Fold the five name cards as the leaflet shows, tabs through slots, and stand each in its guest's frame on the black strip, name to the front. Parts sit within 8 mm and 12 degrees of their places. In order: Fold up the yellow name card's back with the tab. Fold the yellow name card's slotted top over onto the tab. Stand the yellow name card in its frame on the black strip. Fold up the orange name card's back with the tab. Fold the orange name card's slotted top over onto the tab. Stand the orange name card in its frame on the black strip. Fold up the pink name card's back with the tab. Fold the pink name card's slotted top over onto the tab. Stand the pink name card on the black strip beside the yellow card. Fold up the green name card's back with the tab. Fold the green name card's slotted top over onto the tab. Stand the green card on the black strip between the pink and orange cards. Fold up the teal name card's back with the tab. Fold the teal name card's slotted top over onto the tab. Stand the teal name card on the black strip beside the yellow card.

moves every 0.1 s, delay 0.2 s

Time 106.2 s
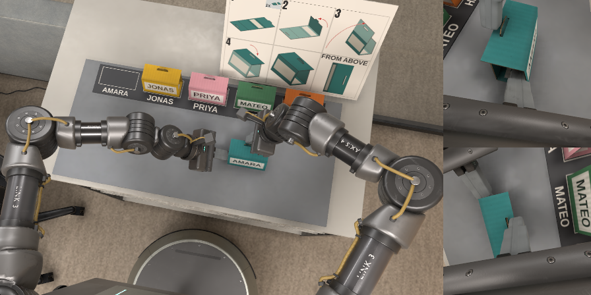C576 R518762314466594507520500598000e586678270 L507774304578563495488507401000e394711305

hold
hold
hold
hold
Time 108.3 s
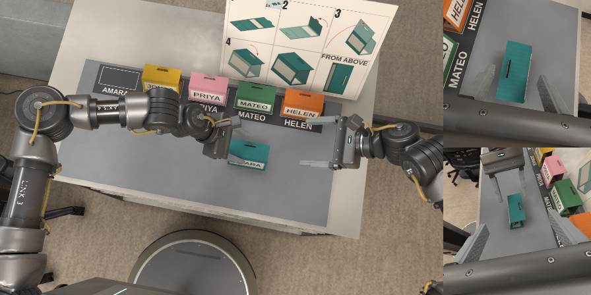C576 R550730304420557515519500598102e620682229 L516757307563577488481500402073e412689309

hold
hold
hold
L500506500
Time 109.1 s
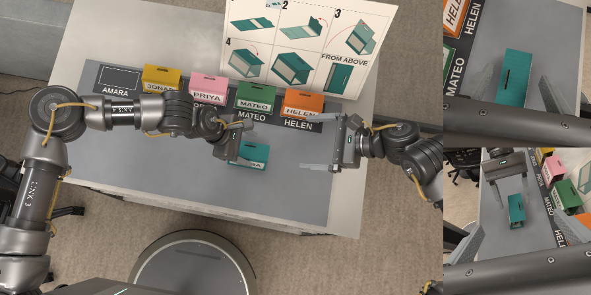C576 R550729304420557515519500598110e620682229 L520759306560579488481500402073e418688308

hold
hold
L500500500500500500474
hold
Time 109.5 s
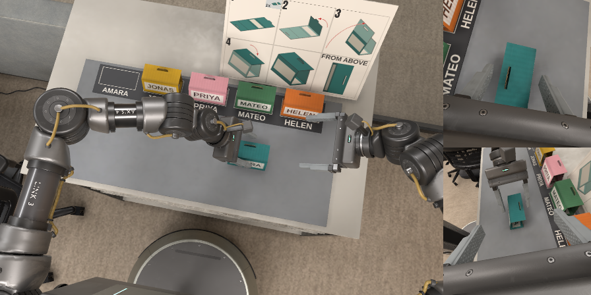C576 R549729304420558515519500598110e620682229 L520763306560579488481500402073e418691308

hold
hold
hold
hold
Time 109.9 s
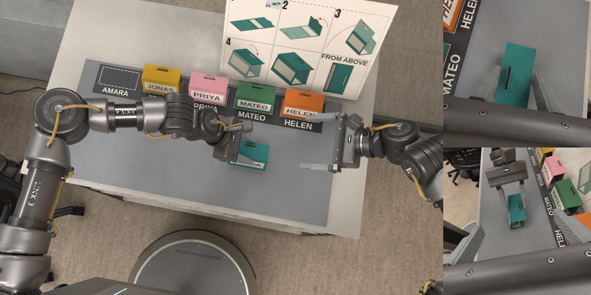C576 R549729304420558515519500598110e620682229 L520763306560579488481500402050e418691308

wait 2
L499493500
L498487500
L494488501
L488494502500500499500
L477497506
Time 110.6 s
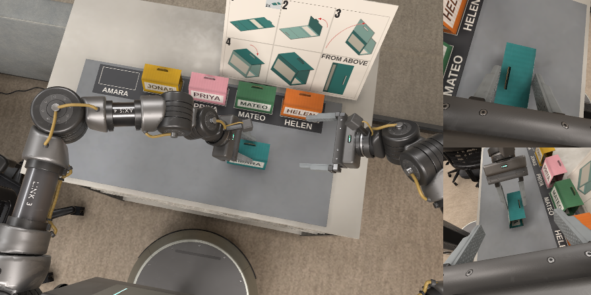C576 R549729304420558515519500598110e620682229 L519760306560579488481500402050e418689308

L467498510
L456498513
L449498515
L442498517
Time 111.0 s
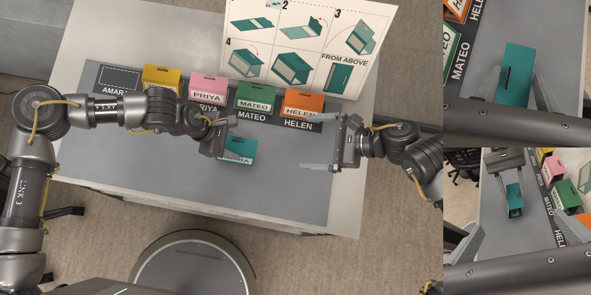C576 R550730304420557515519500598110e620682229 L509759309561578489481500402050e409688309

L437499519
L433499521
L430499523
L429499525e447491484
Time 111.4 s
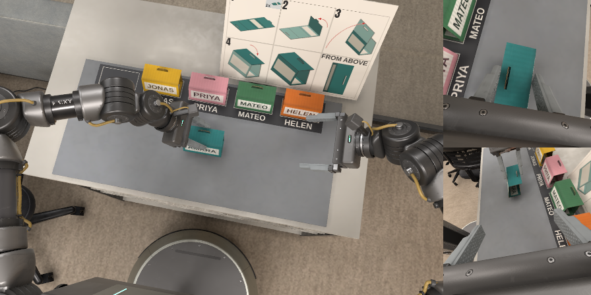C576 R550729304420557515519500598110e620682229 L485758316561578489481500402050e387687308

Re500497499 L428499526e453489483
L431499526
L435499526
L440501527
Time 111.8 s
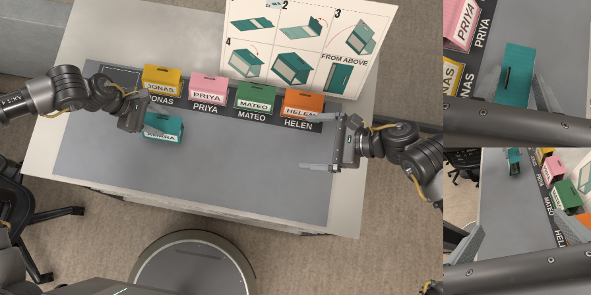C576 R549729304420558515519500598110e620682229 L456758326561578489481500402050e365684301

L445500528
L453500527
L461499526
L473500525
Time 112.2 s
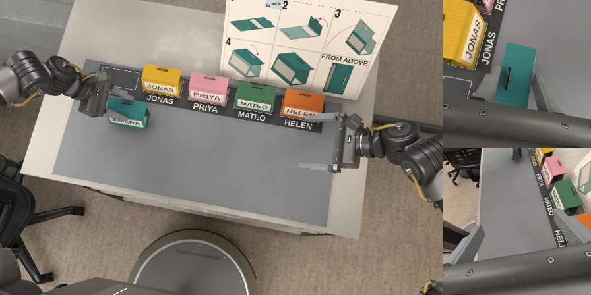C576 R549729304420558515519500598110e620681229 L432758337561578488481500402050e354682295

L483500526
L494501529
L500502535
L504505541
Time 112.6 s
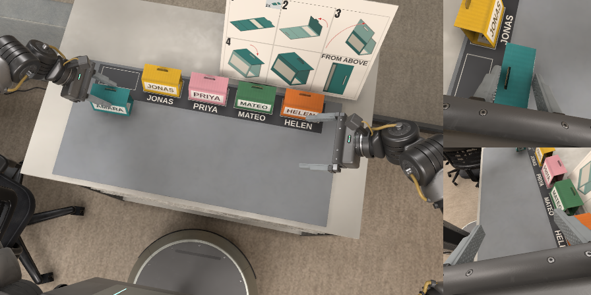C576 R549729304420558515519500598110e620681229 L421758347561578488481500402050e356680296

L505506545
L504505538
L504503528
L502502514
